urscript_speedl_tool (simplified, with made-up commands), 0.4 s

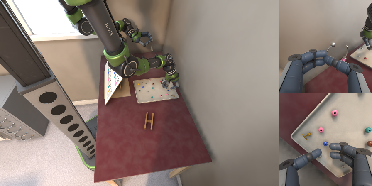R 234 705 635, 0 100 0, -90 0 43, 18, tips 0 -18 129, 12 17 131, -12 17 130. L 102 501 935, 97 14 -20, -24 47 -85, 0, tips 0 3 129, 12 -6 132, -12 -7 132. Base. Camera 732, 2 77 64, 100 -2 0

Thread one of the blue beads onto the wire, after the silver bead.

right: speedl(in_tool([0.004, 0.002, 0.049, 0.06, 0.00, 0.02]), a=5)
right: rq_move(220)
right: set_thumb([0.000, 0.000, 0.000])
right: set_index([0.000, 0.000, 0.000])
right: set_middle([0.000, 0.000, 0.000])
left: speedl(in_tool([0.000, 0.000, 0.000, 0.00, 0.00, 0.00]), a=5)
left: rq_move(255)
left: set_thumb([0.000, 0.000, 0.000])
left: set_index([0.000, 0.000, 0.000])
left: set_middle([0.000, 0.000, 0.000])
set_base([0.000, 0.000, 0.000])
